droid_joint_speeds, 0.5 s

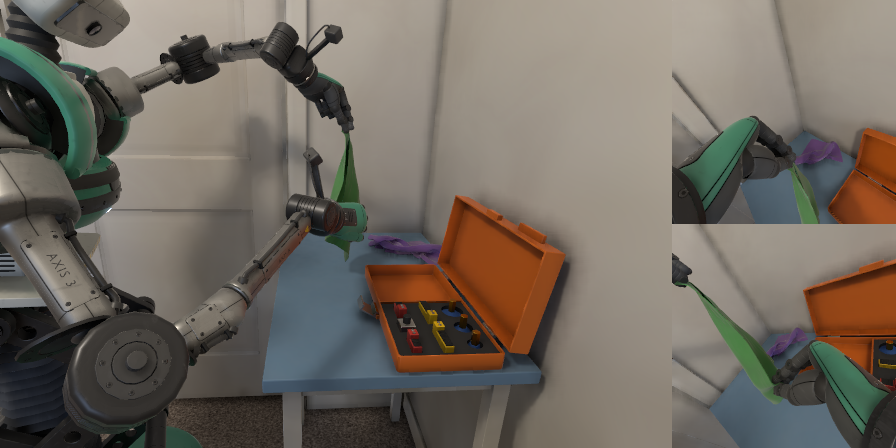R joints 33 37 -34 112 50 -40 69, 544 -16 930, 7 88 -46, 100 -8 -2, 0, tips 15 38 126, 25 50 126, 7 52 127, -10 43 56, -22 41 51. L joints 127 26 -100 99 62 -93 123, 593 61 1125, 42 -13 -90, -66 -72 -21, 0, tips 14 -43 125, 24 -47 125, 6 -52 126, -10 -43 56, -22 -42 50. Torso joints 223. Base. Camera 242 -723 1175, 37 87 -31, 92 -38 3

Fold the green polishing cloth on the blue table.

[0.11, 0.11, 0.01, 0.20, -0.22, -0.30, 0.04, 1.00, 0.000, 0.000, 0.000, 0.000, 0.000, 0.000, 0.000, 0.000, 0.000, 0.000, 0.000, 0.000, 0.000, 0.000, 0.000, -0.03, 0.33, -0.04, 0.22, -0.13, 0.37, -0.45, 1.00, 0.000, 0.000, 0.000, 0.000, 0.000, 0.000, 0.000, 0.000, 0.000, 0.000, 0.000, 0.000, 0.000, 0.000, 0.000, -0.001, 0.000, 0.000, 0.000]
